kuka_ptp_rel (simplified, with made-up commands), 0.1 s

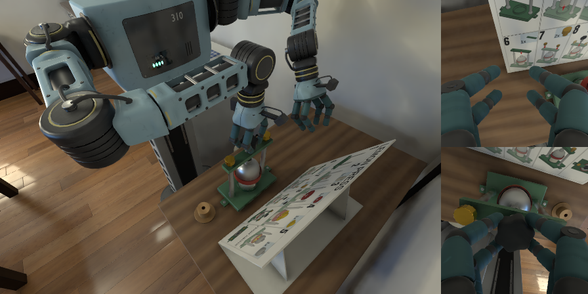R joints 83 12 -86 99 -97 93 -16, 391 35 219, 0 0 -100, 22 -98 0, 25, tips 19 -21 130, 19 21 130, -19 20 130, -19 -21 131. L joints 81 77 -94 131 -123 60 -41, 462 239 202, 48 -12 -87, -24 -97 0, 34, tips 18 25 130, 19 -25 131, -19 -25 131, -19 25 131. Torso joints 771. Base. Camera 655 -251 620, -56 40 -73, 64 76 -7

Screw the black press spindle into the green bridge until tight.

R: PTP_REL {A1 -0.36, A2 -0.08, A3 0.34, A4 -0.22, A5 -0.19, A6 0.43, A7 11.39}
R: GRIP(10.1)
L: GRIP(33.9)
